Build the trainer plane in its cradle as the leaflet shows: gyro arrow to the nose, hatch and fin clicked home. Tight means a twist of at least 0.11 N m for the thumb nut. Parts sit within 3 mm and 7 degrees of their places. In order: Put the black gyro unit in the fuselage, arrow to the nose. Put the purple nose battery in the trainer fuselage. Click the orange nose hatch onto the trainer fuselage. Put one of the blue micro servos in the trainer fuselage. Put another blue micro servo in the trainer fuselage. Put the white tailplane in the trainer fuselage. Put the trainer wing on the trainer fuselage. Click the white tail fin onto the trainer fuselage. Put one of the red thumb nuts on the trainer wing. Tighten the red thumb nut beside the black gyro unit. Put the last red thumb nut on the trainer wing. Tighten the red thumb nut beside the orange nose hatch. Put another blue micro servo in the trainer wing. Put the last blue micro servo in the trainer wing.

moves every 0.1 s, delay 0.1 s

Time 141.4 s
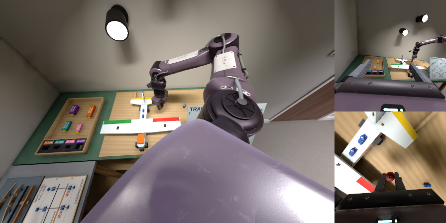C555 R489657365500600500553500585024e553552351 L364582214514507599598489486110e432575125 E447555

R469488472500472500500
R469489472500472500500
R469492473499473500500e467494504
R468496473499473500500e463493503
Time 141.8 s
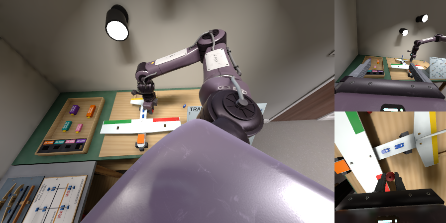C555 R473651352500600500507500600024e539549353 L364582214514507599598489486110e432575126 E447555

R471501475500474500500
R477506480500477500500
R485510487500483501500
R494512493500489501500
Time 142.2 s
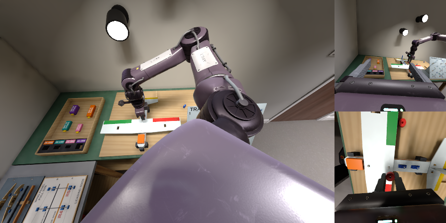C555 R462654343501600500473500596024e527549354 L364583214514507599598489486110e432575126 E447555

R499510497500494500500
R501506500500498500500
R501504500
R501502500
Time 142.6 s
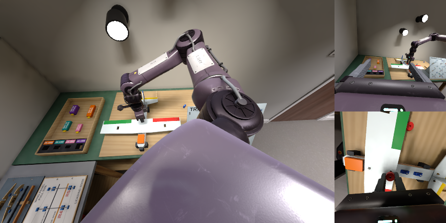C555 R462657342501600500468500595024e524550353 L364583214514507599598489486110e432575125 E447555

hold
hold
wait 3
R502500501
hold
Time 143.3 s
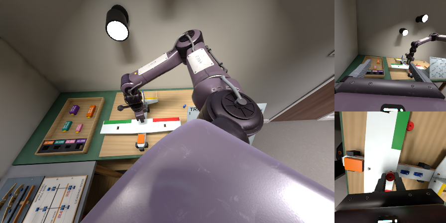C555 R462658342501600500468500595024e524551353 L364583214514507599598489486110e432575126 E447555

hold
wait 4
R500499500499500503500
R498498500498500505500
R499498500499500504500
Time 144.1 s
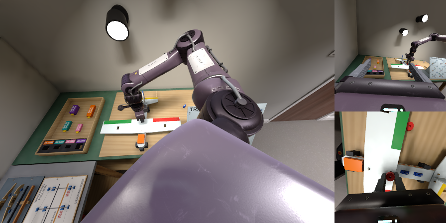C555 R461658342499600500468500595024e526551354 L364583214514507599598489486110e432575126 E447555

R499498500499500503500
R500499500
R501500500
R501501500
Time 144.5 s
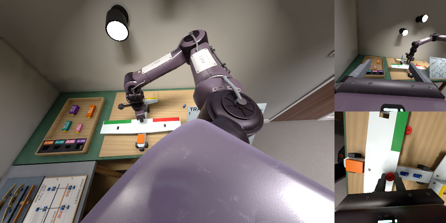C555 R460657342495600498468500595024e528551354 L364583214514507599598489486110e432575125 E447555

hold
hold
hold
hold
R501501500
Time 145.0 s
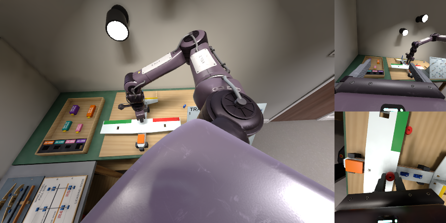C555 R460657342495600498468500595024e528551354 L364583214514507599598489486110e432575125 E447555

R501502500
R501503500
R501503500
R502502500
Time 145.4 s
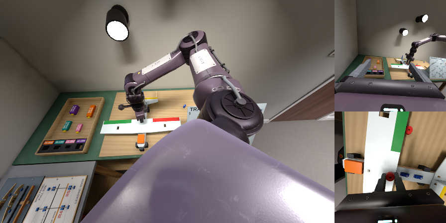C555 R460659342495600498468500595024e528551354 L364583214514507599598489486110e432575126 E447555

R502502500
R502502500
R501503500
R501505500
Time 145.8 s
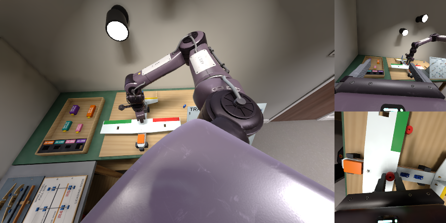C555 R460659343494600498468500595024e527552354 L364583214514507599598489486110e432575126 E447555

R501500500
hold
hold
hold
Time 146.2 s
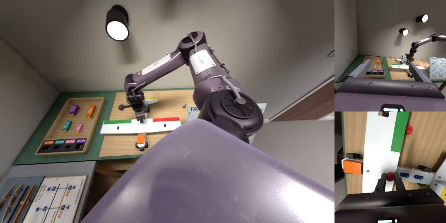C555 R460659342495600498468501595023e527552354 L364583214514507599598489486110e432575125 E447555

hold
R502499500
R502500500499500502500
R501500500498500505500
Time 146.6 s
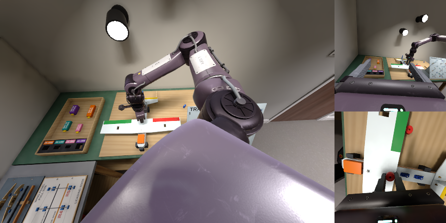C555 R460659342494600497468500595023e528552354 L364583214514507599598489486110e432575126 E447555

R502501500498500507500
R502503500499500505500
R502505500
R501500500
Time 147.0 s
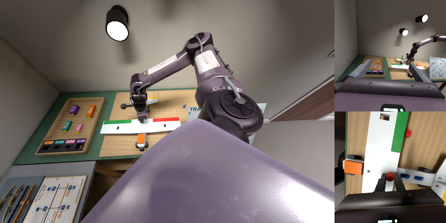C555 R460659342486599496468500595023e533553354 L364583214514507599598489486110e432575126 E447555

hold
R501499501
hold
hold
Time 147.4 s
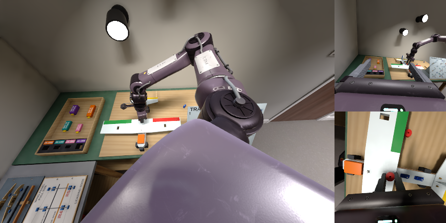C555 R460659342487599495468500595023e533553354 L364583214514507599598489486110e432575125 E447555

hold
R501498500
R501497500499500501500
R502498500498500504500
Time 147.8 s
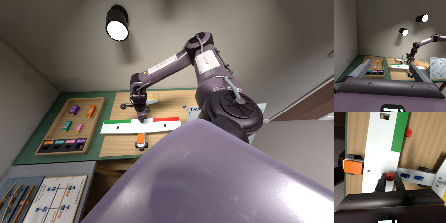C555 R460659342487599495468500595023e534552354 L364583214514507599598489486110e432575126 E447555

R503499501498500507500
R504500501499500506500
R503500500499500503500
hold
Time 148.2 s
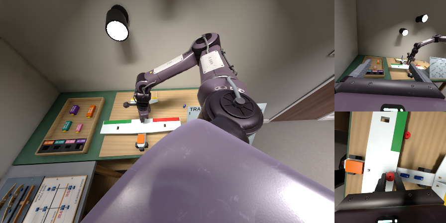C555 R461659342479598493468500595023e539553353 L364582214514507599599489486110e432575125 E447555

hold
hold
hold
hold
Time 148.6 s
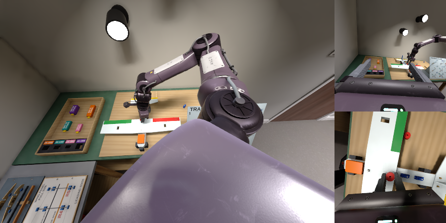C555 R461659342479598493468500595023e540553353 L364583214514507599598489486110e432575126 E447555

hold
R500500499
R499500499501500499500
hold
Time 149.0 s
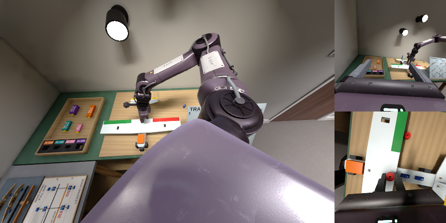C555 R460659342480598493468500595023e539553353 L364583214514507599598489486110e432575125 E447555

R500500500500500500500
hold
R501501500
R502502500
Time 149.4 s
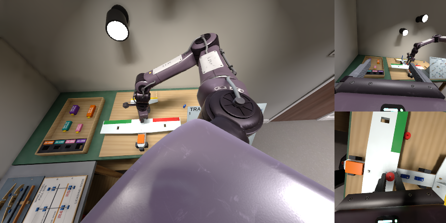C555 R460659342480598493468500595023e538553354 L364583214514507599598489486110e432575126 E447555

R502503500
R501503499
R501503499
R501502500
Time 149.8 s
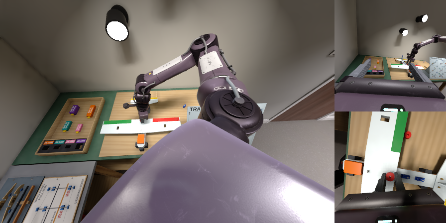C555 R460660342480598493468500595023e538554354 L364583214514507599598489486110e432575126 E447555

R501501500
hold
hold
hold
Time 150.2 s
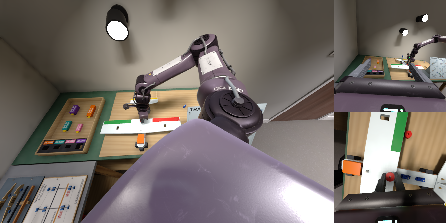C555 R460661342480598494468500595023e538554354 L364583214514507599598489486110e432575125 E447555

R501500500499500501510
R501500500500500501500
R501500500500500500500
hold
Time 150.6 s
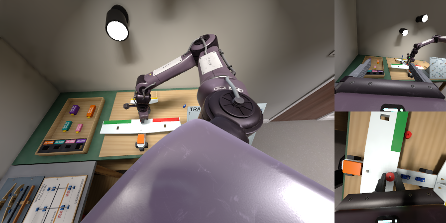C555 R460661342480598493468500595023e538554354 L364583214514507599598489486110e432575126 E447555

hold
hold
hold
hold
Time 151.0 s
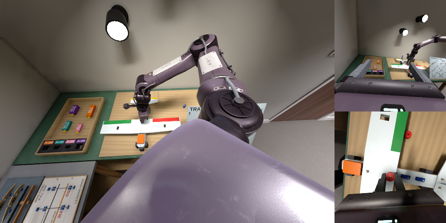C555 R460661342480598493468500595023e538554354 L364583214514507599598489486110e432575126 E447555

hold
hold
hold
R501499500501497499500
R501499500502493497500
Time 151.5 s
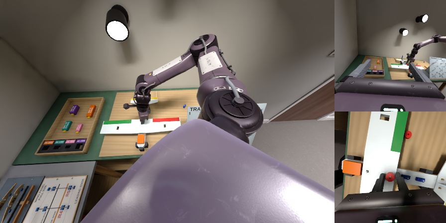C555 R460661342480598493467500595033e537554354 L364583214514507599598489486110e432575126 E447555

R501499500502490496500
R501499500503488495500
R502499500503487495500
R502499499503486495500
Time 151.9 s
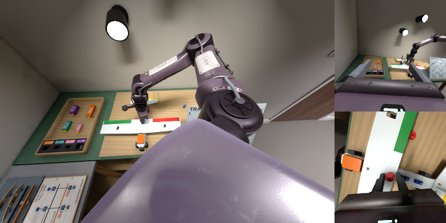C555 R460661342488599495453499588033e531553354 L364583214514507599598489486110e432575125 E447555

R501499500504487495500
R501499501504487494500
R502499500503488495500
R501499500502491496500
